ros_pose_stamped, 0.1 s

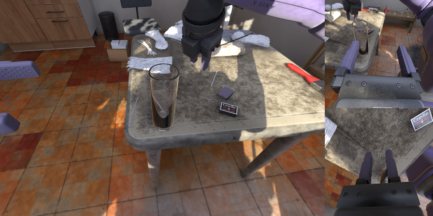R 480 -145 142, 28 -23 -93, -82 -56 -11, 23. L 312 125 225, 14 -99 -7, -99 -13 -6, 68. Camera 186 -11 321, 65 -10 -75, -15 -99 0
right_pose: {position: {x: 0.4797, y: -0.1454, z: 0.1417}, orientation: {x: 0.863, y: -0.470, z: 0.182, w: 0.036}}
right_gripper: {position: 0.0232}
left_pose: {position: {x: 0.3115, y: 0.1249, z: 0.2252}, orientation: {x: 0.537, y: -0.498, z: 0.526, w: 0.432}}
left_gripper: {position: 0.0680}

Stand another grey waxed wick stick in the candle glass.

right_pose: {position: {x: 0.4950, y: -0.1701, z: 0.1192}, orientation: {x: 0.870, y: -0.414, z: 0.257, w: 0.068}}
left_pose: {position: {x: 0.3116, y: 0.1249, z: 0.2252}, orientation: {x: 0.537, y: -0.498, z: 0.526, w: 0.432}}
